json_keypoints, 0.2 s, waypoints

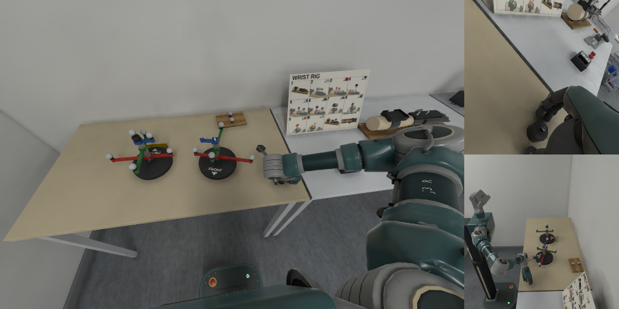R 433 -278 15, 0 0 -100, 32 -95 0, 45, tips 15 17 125, 24 77 126, 6 77 125, -10 40 66, -22 40 59. Base. Head -8 52. Camera 128 -15 633, 61 -8 -79, -14 -99 0
{"arm": {"points": [432.3, -278.2, 135.1, 422.6, -246.9, 15.1, 443.1, -308.6, 15.0], "thumb": [15.2, 16.9, 124.5], "index": [23.8, 76.8, 125.5], "middle": [6.0, 77.1, 125.0], "ring": [-9.7, 40.3, 65.8], "little": [-21.8, 39.6, 59.0]}, "base": [0.0, 0.0, 0.000], "head": [-0.139, 0.907]}

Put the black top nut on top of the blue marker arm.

{"arm": {"points": [432.4, -278.2, 135.7, 423.1, -247.9, 15.8, 442.9, -307.6, 15.6], "thumb": [15.3, 19.5, 124.5], "index": [23.8, 74.3, 125.5], "middle": [6.0, 75.1, 125.0], "ring": [-9.8, 40.2, 65.4], "little": [-21.4, 39.5, 58.4]}, "head": [-0.138, 0.907]}
